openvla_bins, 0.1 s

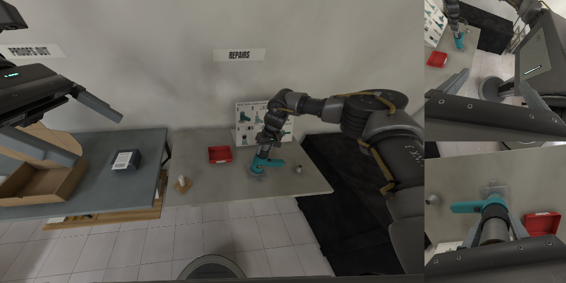R 268 48 739, 0 71 71, -97 17 -17, 54. L -195 -14 236, 74 53 41, 1 60 -80, 110. Base. Camera 1500, 0 -71 -71

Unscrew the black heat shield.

128 128 128 128 98 97 103 128 128 128 128 128 128 255 128 128 128
